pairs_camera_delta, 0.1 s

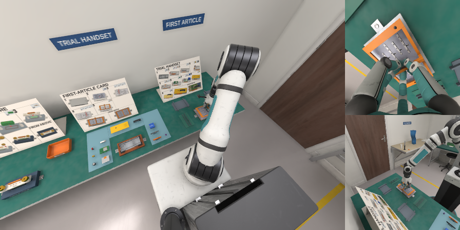R 289 -58 970, -2 57 82, 90 -35 27, 17, tips 0 -10 145, 10 -3 150, 10 17 147, -10 17 147, -11 -4 147. Base. Camera 817, 0 -57 -82

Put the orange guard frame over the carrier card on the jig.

position x=+0 y=+1 z=+2 rotation rx=+1.1 ry=+0.4 rz=-1.3 grip=-15 thumb thumb_x=+0 thumb_y=+2 thumb_z=-1 index index_x=-6 index_y=+6 index_z=-4 middle middle_x=-2 middle_y=-6 middle_z=-2 ring ring_x=+3 ring_y=-6 ring_z=-3 little little_x=+4 little_y=+4 little_z=-3
